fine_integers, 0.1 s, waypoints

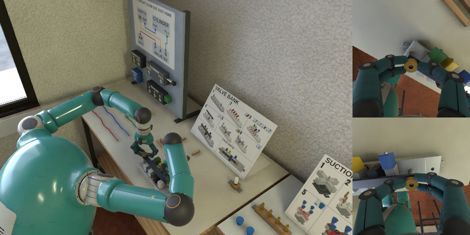R 347 -332 82, -5 1 -100, -31 -95 1, 17, tips 0 -18 129, 12 14 130, -12 17 131. L 399 -127 82, -1 2 -100, 31 -95 -2, 18, tips 0 19 129, 12 -15 130, -12 -16 130. Base. Camera -255 -853 1048, 61 50 -61, 64 -77 1
34658,-33153,8212,31006,-4984,-726,1666,0,-1834,12947,1151,1369,12997,-1152,1715,13087,39867,-12741,8166,-30825,-4867,116,1767,0,1925,12921,1152,-1487,13038,-1152,-1616,13029,0,0,0

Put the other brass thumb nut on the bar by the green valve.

34529,-33000,8212,27620,-15271,-612,185,0,-1238,12655,1152,988,12869,-1152,903,12694,39714,-12869,8166,-30544,6255,108,315,0,1332,12646,1152,-1248,12881,-1152,-1032,12742,-29,90,1
